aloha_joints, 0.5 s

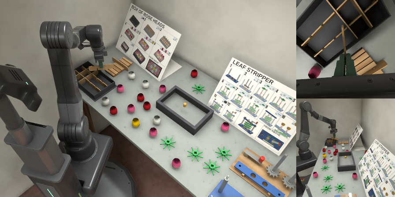R joints -13 26 91 0 63 79, 506 38 103, 0 -1 -100, 91 41 0, 2. Torso joints 346. Base. Camera -513 -497 1151, 62 16 -77, 25 -97 0
[-0.233, 0.452, 1.592, -0.006, 1.096, 1.383, 0.02, 0.346, 0.000, 0.000, 0.000]

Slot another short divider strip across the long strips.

[-0.346, 0.367, 1.763, 0.000, 1.012, 0.921, 0.00, 0.346, 0.000, 0.000, 0.000]
